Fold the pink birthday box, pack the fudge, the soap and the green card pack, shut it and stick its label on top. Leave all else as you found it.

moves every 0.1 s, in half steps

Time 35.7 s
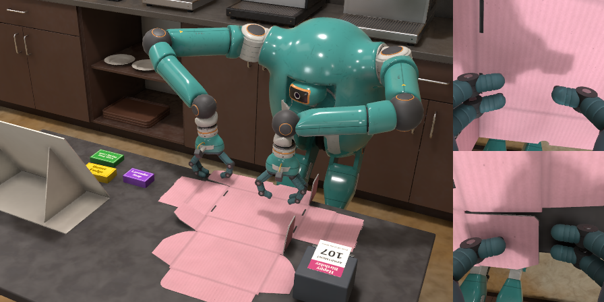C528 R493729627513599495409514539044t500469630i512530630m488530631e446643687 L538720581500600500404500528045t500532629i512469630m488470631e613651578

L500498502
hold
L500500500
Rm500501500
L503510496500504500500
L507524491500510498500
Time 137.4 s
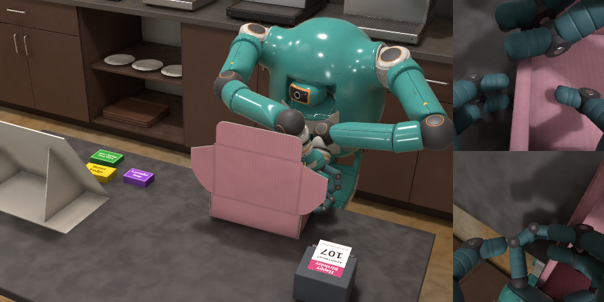C528 R564707568543590497410543502039t500471629i512526631m488526630e503659634 L556725574474571435407498536045t500535630i512474630m488473630e637666579

Rm500513505 Lt500499499
Ri500512505m500514506 Lt500497499
Lt500496499
Ri500513505 Lt500495499
Rm500514506 Lt500495499
Lt500496500
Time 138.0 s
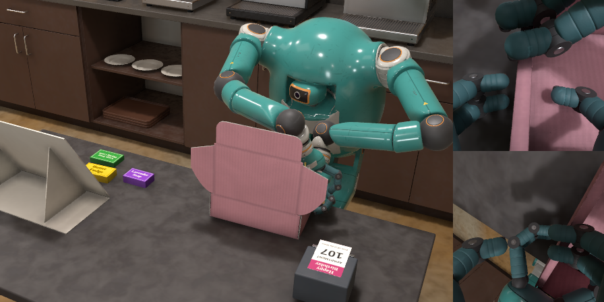C528 R565707568543590497410543502039t500471629i512527631m488527630e503659633 L556725574474571435407498536041t500531629i512474630m488473630e637666579

Rm500515506 Lt500497500
Lt500497500
Ri500513505 Lt500498500
hold
Rm500515506 Lt500500501
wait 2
R500532502
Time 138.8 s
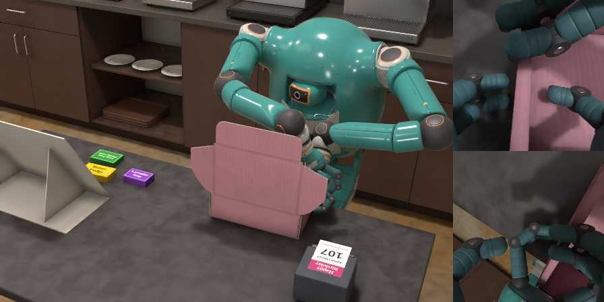C528 R565707568543590497410543502040t500471629i512528631m488527630e504659633 L556725574474571434407498536036t500527630i512474630m488473630e637666579

R500526502m500515506
R498520500i500512504m500515506 Lt500501500
R498514500
R498504500i500509502m500512504
R496494499i500507502m500510504
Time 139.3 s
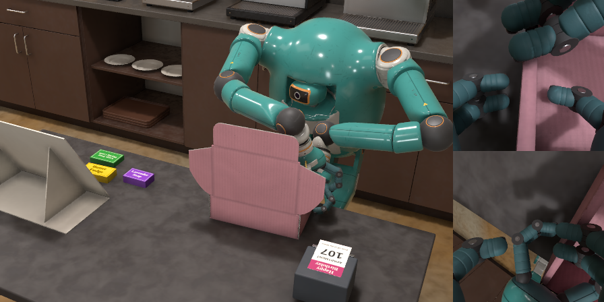C528 R565706568544590499410544502047t500471629i512536634m488534634e503658633 L556726574474571434407498536037t500527630i512474630m488473630e637666579

R496486499i500504501m500508503
R498480500i500497498m500504501
R500484500i500491496m500496498
Ri500491496m500491496
Rm500490496
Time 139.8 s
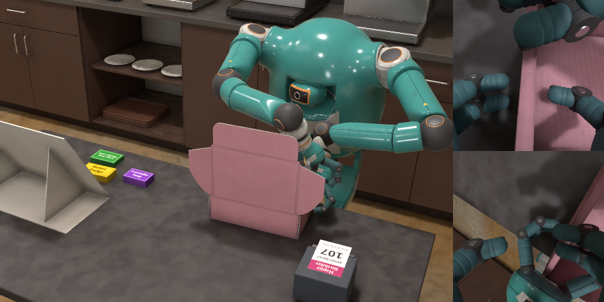C528 R565702568545589499411545502045t500471629i512531632m488535634e502657634 L556725573474571434407498536037t500527630i512474630m488473630e637666579

Rt500500501i500497499m500493497
Rt500500501
hold
Rt500501500
Lt500500499
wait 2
R498484502502500500500 Lt500499500i500501500m500501500
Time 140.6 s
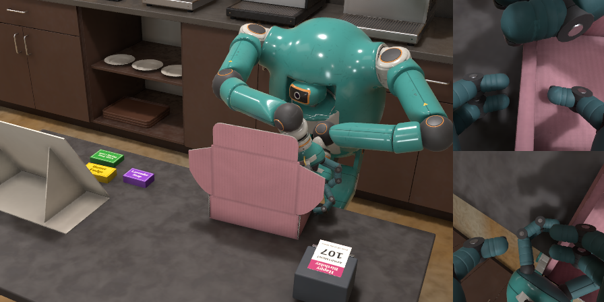C528 R565702568545589499411545502040t500471630i512528631m488528631e502657634 L556726573474571434407498536037t500527629i512474630m488473630e637666579

R487466504502502502500t500495500i500504500m500504500 Lt500496499i500503499m500503499
R458464514499504504500t500492506i500512511m500512511 Lt500494498i500505498m500505498
R426476526499506508500t500489511m500511511 Lt500493497i500506498m500505498
R407486534501508510500t500491510i500507508 Lt500495499i500504499m500504499
R400490535500510512500i500503503m500502503 L500498500t500504503i500498502m500498502
